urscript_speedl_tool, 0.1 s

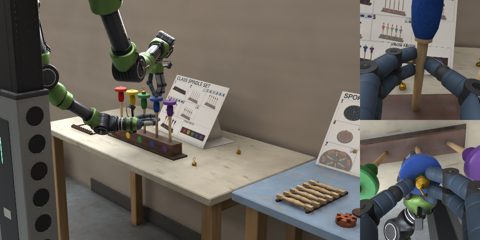R -106 477 2200, 3 100 -3, 62 -4 -78, 13, tips 0 -15 144, 12 15 146, -12 15 146. L -110 595 2195, 81 0 58, 58 0 -81, 6, tips 0 13 145, 12 -11 146, -12 -11 147. Base. Camera 740, 0 26 96, 100 0 0

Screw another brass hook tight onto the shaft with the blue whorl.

speedl(in_tool([-0.009, -0.001, -0.001, 0.03, 0.09, -2.03]), a=5) # right
rq_move(230) # right
set_thumb([0.000, 0.000, 0.000]) # right
set_index([0.000, 0.000, 0.000]) # right
set_middle([0.000, 0.000, 0.000]) # right
speedl(in_tool([-0.001, -0.003, 0.003, -0.54, 0.00, 0.00]), a=5) # left
rq_move(255) # left
set_thumb([0.000, 0.000, 0.000]) # left
set_index([0.000, 0.000, 0.000]) # left
set_middle([0.000, 0.000, 0.000]) # left
set_base([0.000, 0.000, 0.00])
